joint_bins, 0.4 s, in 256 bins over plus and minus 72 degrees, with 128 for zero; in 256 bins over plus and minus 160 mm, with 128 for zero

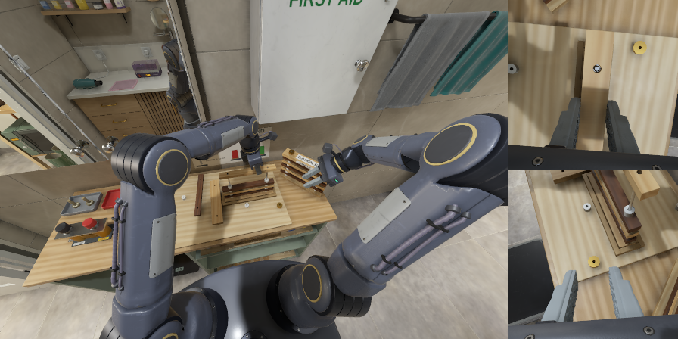R joints 12 13 -22 107 28 66 56, 390 -294 217, 17 62 -77, 97 -25 0, 32. L joints -39 53 -6 69 -2 62 126, 499 -126 204, 0 -21 -98, -100 -1 0, 25. Torso joints 513. Base. Camera 49 -17 743, 63 -13 -76, -20 -98 0

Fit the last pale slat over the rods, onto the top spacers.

128 128 128 128 128 128 128 74 132 134 130 133 126 117 128 39 128 128 128 128
